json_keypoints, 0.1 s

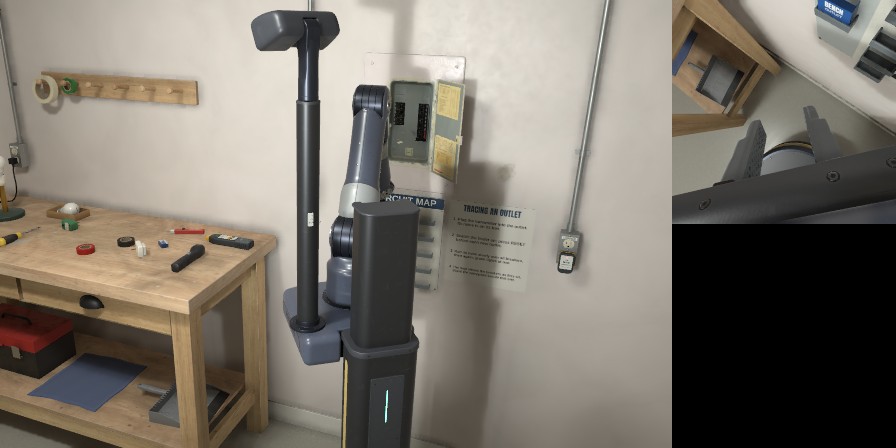R 459 -133 113, 43 21 -88, 26 -96 -11, 40. Base. Camera -1291 440 806, 90 -26 -34, -27 -96 2
{"arm": {"points": [407.2, -158.3, 218.2, 450.9, -103.8, 116.1, 466.4, -161.3, 109.6]}, "base": [0.0, 0.0, 0.000]}

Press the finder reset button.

{"arm": {"points": [449.9, -109.1, 216.1, 487.2, -49.1, 114.6, 509.1, -104.4, 107.6]}}
